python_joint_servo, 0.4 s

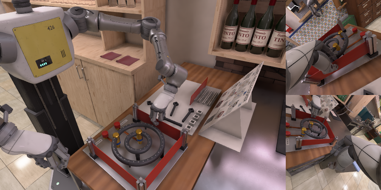R joints 41 97 -63 141 51 -37 43, 487 -322 221, 0 0 -100, 85 53 0, 32, tips 15 27 134, 26 76 135, 7 75 135, -11 43 71. L joints 69 48 -78 89 118 -50 -62, 626 101 101, -1 -7 -100, 17 98 -8, 13, tips 16 -35 134, 26 -65 136, 7 -65 135, -11 -45 65. Torso joints 863. Base. Camera 895 -445 676, -43 69 -58, 86 50 -5
right.servo_j([0.718, 1.701, -1.097, 2.464, 0.888, -0.641, 0.752])
right.gripper.move(0.032)
right.move_thumb(0.015, 0.027, 0.134)
right.move_index(0.026, 0.076, 0.135)
right.move_middle(0.007, 0.075, 0.135)
right.move_ring(-0.011, 0.043, 0.071)
left.servo_j([1.202, 0.831, -1.368, 1.558, 2.062, -0.870, -1.078])
left.gripper.move(0.013)
left.move_thumb(0.016, -0.035, 0.134)
left.move_index(0.026, -0.065, 0.136)
left.move_middle(0.007, -0.065, 0.135)
left.move_ring(-0.011, -0.045, 0.065)
torso.move(0.863)
base.move(0.000, 0.000, 0.000)

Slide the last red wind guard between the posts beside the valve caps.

right.gripper.move(0.033)
right.move_thumb(0.014, 0.026, 0.134)
right.move_index(0.026, 0.076, 0.136)
right.move_middle(0.007, 0.076, 0.136)
right.move_ring(-0.011, 0.044, 0.071)
left.servo_j([1.210, 0.837, -1.364, 1.565, 2.065, -0.876, -1.070])
left.gripper.move(0.014)
left.move_index(0.025, -0.065, 0.136)
left.move_ring(-0.011, -0.043, 0.070)
